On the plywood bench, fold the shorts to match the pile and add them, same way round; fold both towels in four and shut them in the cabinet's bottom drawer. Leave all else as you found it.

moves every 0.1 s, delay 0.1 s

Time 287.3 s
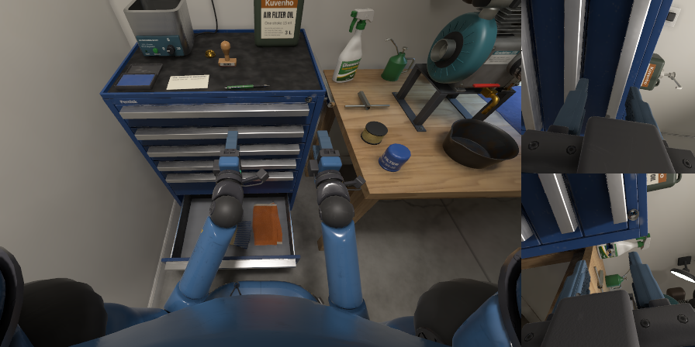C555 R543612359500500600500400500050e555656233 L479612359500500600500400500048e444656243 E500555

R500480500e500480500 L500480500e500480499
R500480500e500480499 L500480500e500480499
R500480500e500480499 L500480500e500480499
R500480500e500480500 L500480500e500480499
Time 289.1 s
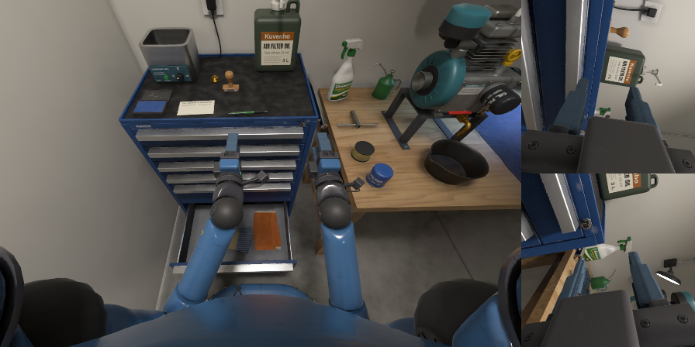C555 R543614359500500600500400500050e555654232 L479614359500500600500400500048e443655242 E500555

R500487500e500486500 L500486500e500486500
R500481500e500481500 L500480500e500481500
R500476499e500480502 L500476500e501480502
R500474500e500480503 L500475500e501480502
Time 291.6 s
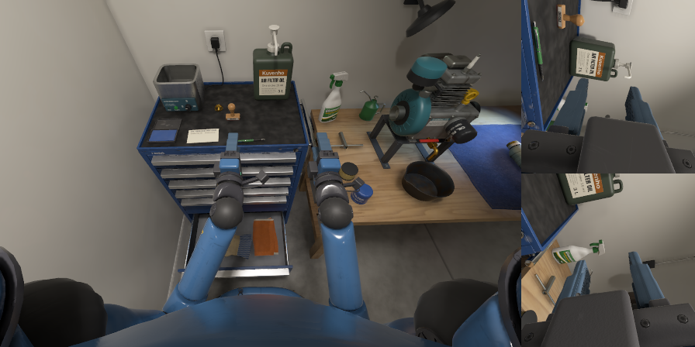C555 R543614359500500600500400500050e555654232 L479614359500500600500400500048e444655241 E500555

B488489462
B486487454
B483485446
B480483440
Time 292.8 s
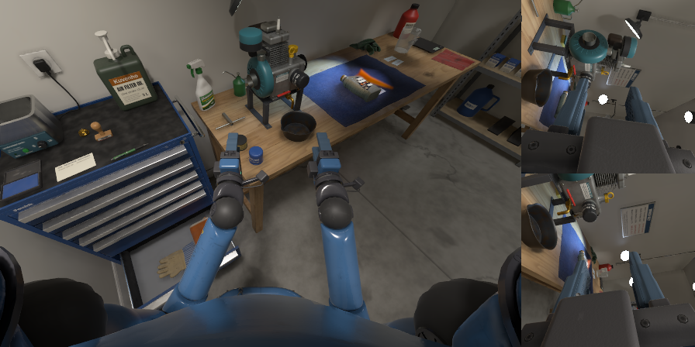C555 R543614359500500600500400500050e555654232 L479614359500500600500400500048e443655242 E500555

B476481427
B478481430
B480482436
B481484442
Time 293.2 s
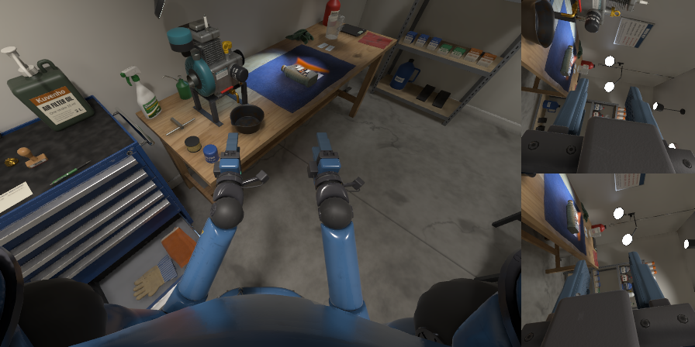C555 R543614359500500600500400500050e554654232 L479614359500500600500400500048e443655242 E500555

B484486448
B487488455
B489490464
B491492473
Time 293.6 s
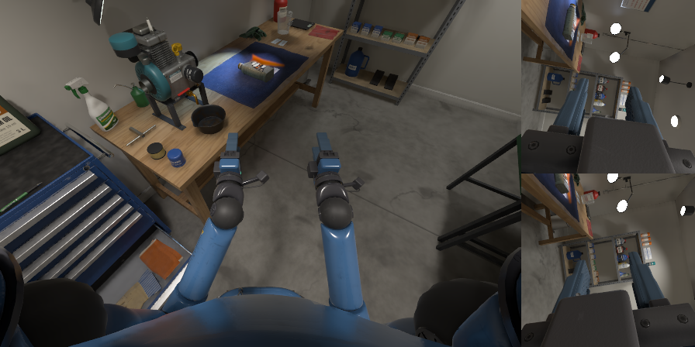C555 R543614359500500600500400500050e554654232 L479614359500500600500400500048e443655242 E500555

B494495482
B498497491
B500499496
B501499494
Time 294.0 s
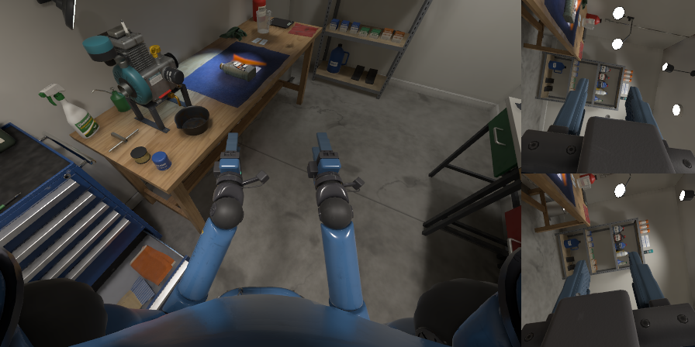C555 R543614359500500600500400500050e554654233 L479614359500500600500400500048e443655242 E500555

B501498487
B501496480
B500494474
B501493468
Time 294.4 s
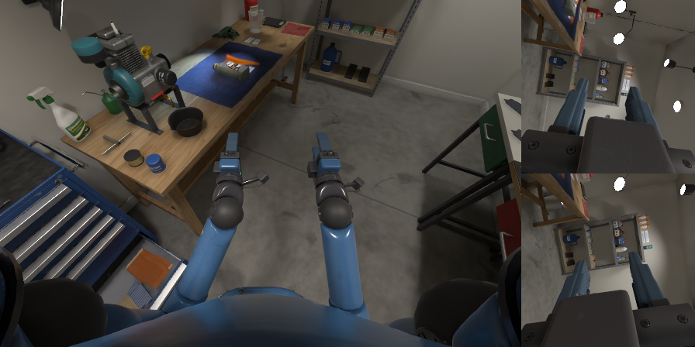C555 R543614359500500600500400500050e555654232 L479614359500500600500400500048e444655241 E500555

B501492462
B502491456
B502490450
B502489445
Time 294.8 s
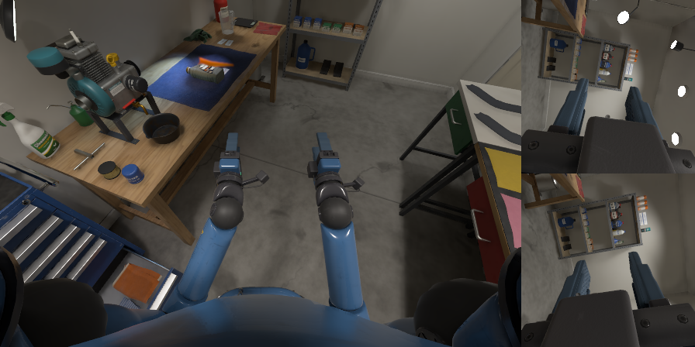C555 R543614359500500600500400500050e555654232 L479614359500500600500400500048e444655242 E500555

B502488441
B502487437
B503486433
B503485429
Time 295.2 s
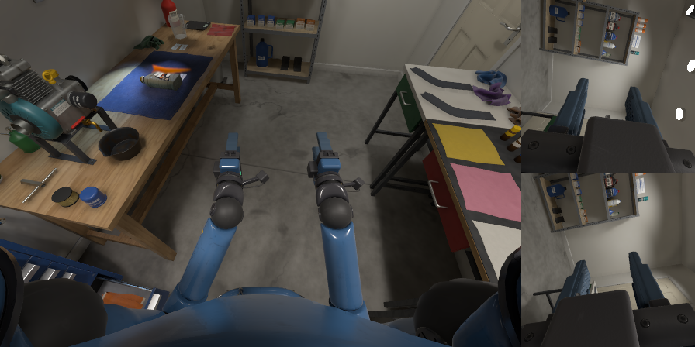C555 R543614359500500600500400500050e555654232 L479614359500500600500400500048e443655242 E500555

B502485426
B502485423
B503484421
B503483420
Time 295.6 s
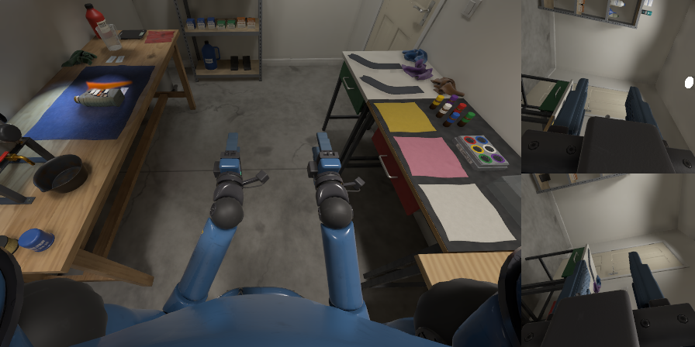C555 R543614359500500600500400500050e555654232 L479614359500500600500400500048e443655241 E500555

B502483419
B502483418
B503483417
B503484418
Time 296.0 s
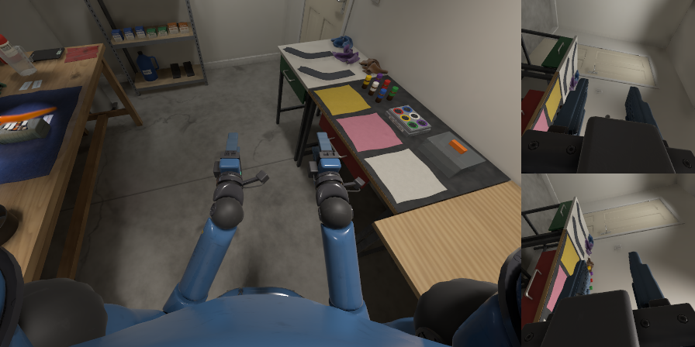C555 R543614359500500600500400500050e555654232 L479614359500500600500400500048e443655241 E500555

B503484420
B502484421
B502484423
B502485425
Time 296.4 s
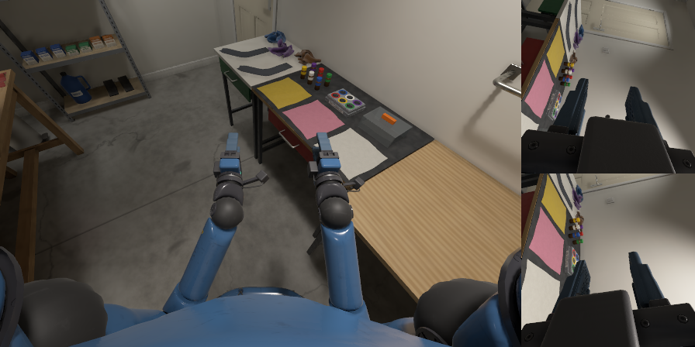C555 R543614359500500600500400500050e555654232 L479614359500500600500400500048e444655241 E500555

B503485428
B503486431
B502487436
B502488440
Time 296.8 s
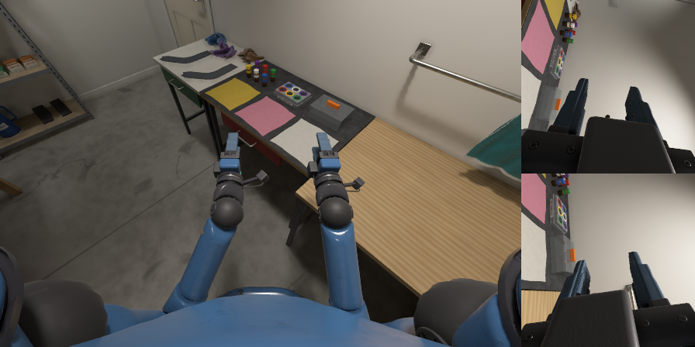C555 R543614359500500600500400500050e555654232 L479614359500500600500400500048e443655242 E500555

B502489445
B502490450
B502491455
B502492460
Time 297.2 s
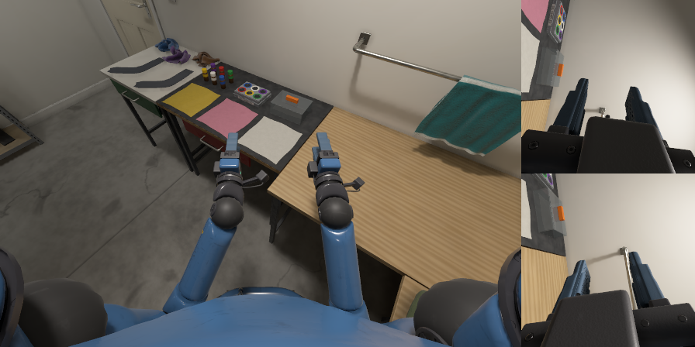C555 R543614359500500600500400500050e555654232 L479614359500500600500400500048e443655242 E500555

B501493466
B501494473
B501496479
B501497485
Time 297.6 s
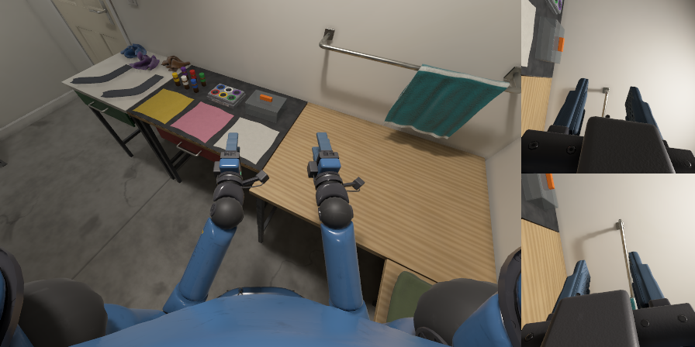C555 R543614359500500600500400500050e555654232 L479614359500500600500400500048e443655242 E500555

B500498492
B501499496
B505498494
B512494487
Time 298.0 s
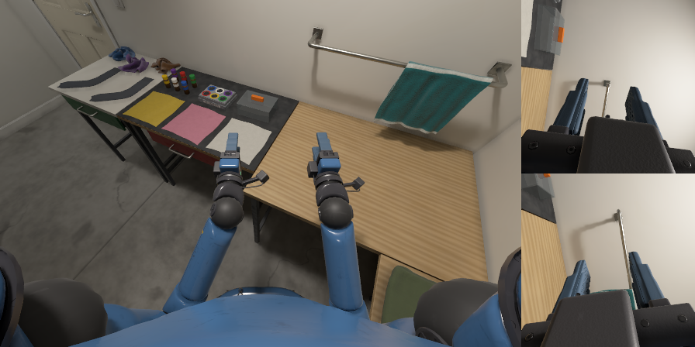C555 R543614359500500600500400500050e555654232 L479614359500500600500400500048e443655242 E500555

B519489479
B525486473
B530483467
B533480462
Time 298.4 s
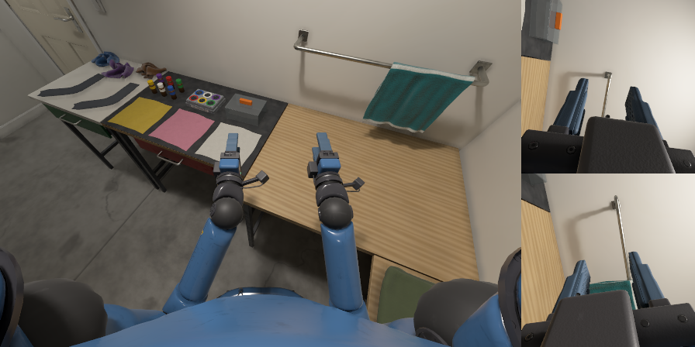C555 R543614359500500600500400500050e555654233 L479614359500500600500400500048e444655242 E500555

B536479458
B537478457
B537478456
B537478457
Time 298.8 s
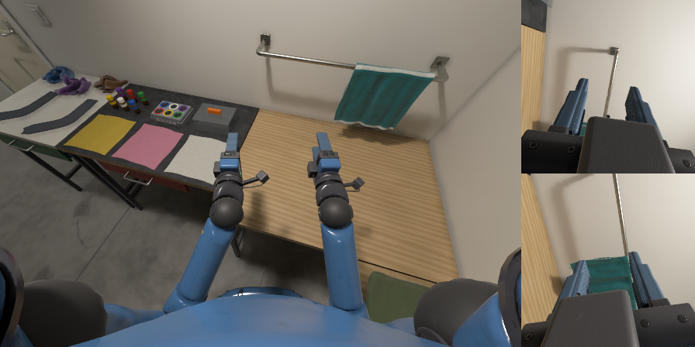C555 R543614359500500600500400500050e555654232 L479614359500500600500400500048e444655242 E500555

B535479459
B532481463
B528484467
B523487473
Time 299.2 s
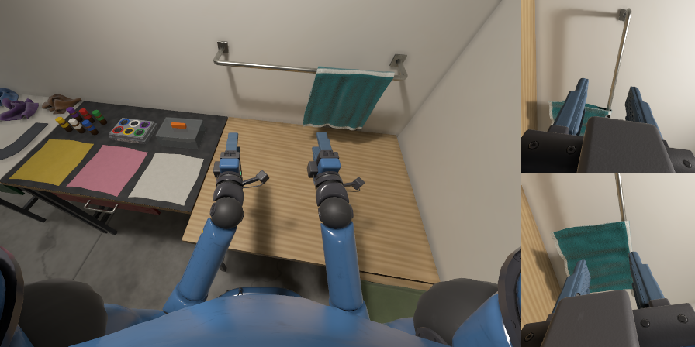C555 R543614359500500600500400500050e554654231 L479614359500500600500400500048e443655241 E500555

B518490480
B512494487
hold
hold
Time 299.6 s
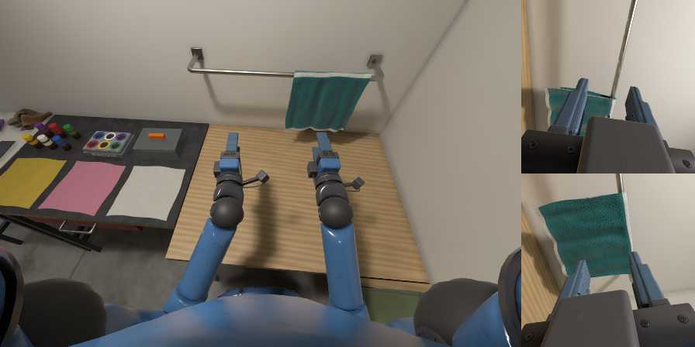C555 R543614359500500600500400500050e554654232 L479614359500500600500400500048e443655241 E500555

hold
hold
hold
hold
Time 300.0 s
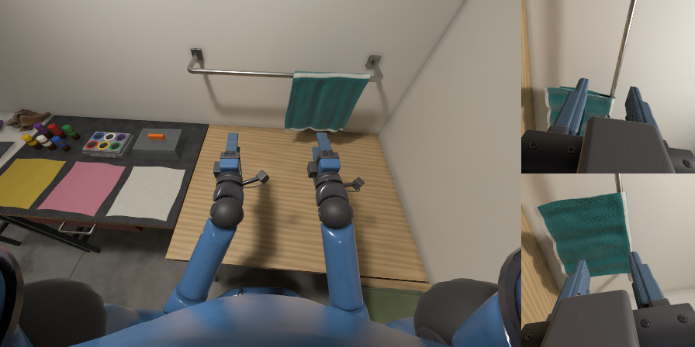C555 R543614359500500600500400500050e555654233 L479614359500500600500400500048e444655242 E500555

hold
hold
hold
R504498500 L506498500
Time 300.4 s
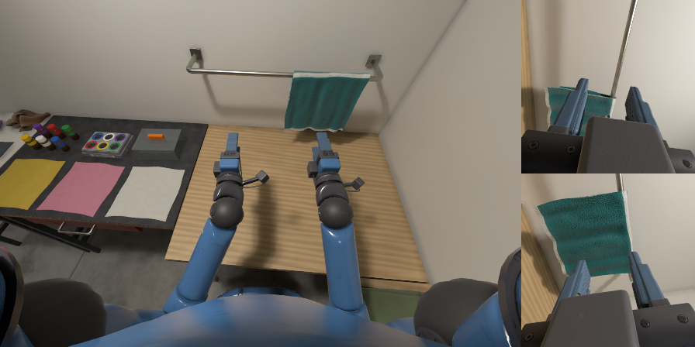C555 R543614359500500600500400500050e555654232 L479614359500500600500400500048e443655241 E500555

R509496502 L515496503
R515494506500501500500 L525494507500501500500
R520493508 L532493509
R523492511500501500500 L536492512
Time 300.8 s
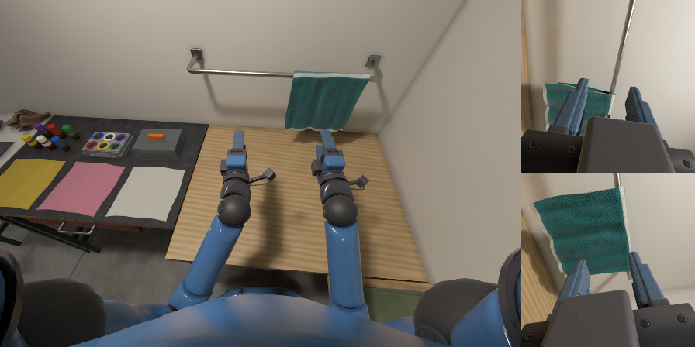C555 R547612360501500600500400500050e554654234 L486612361501500600500400500048e447655246 E500555

R525490513 L538491514500501500500
R525491515500501500500 L537490516500502500500
R523492516 L535491518
R522492518500502500500 L533492520
